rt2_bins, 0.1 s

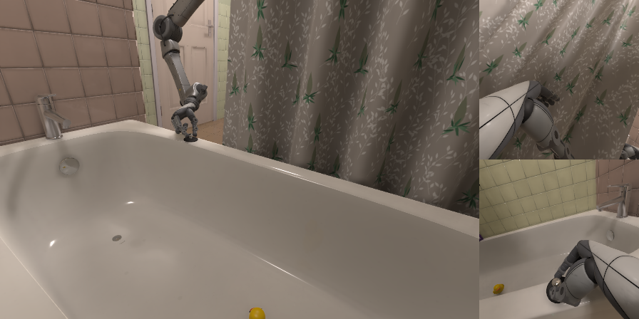R 336 -367 475, 62 40 -67, 54 -84 0, 9, tips 15 29 134, 17 63 136, 7 47 81, -11 43 72. L 327 85 555, 6 -98 -18, -91 2 -41, 104, tips 9 10 133, 25 -112 135, 7 -113 135, -11 -113 131. Camera 1201 -202 766, -91 4 -41, 2 100 5

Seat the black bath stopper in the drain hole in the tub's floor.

0 128 127 129 128 128 128 255 128 132 127 128 125 127 128 128 127 128 128 127 128 128 129 128 128 128 0 128 128 128 128 128 128 128 128 128 128 128 128
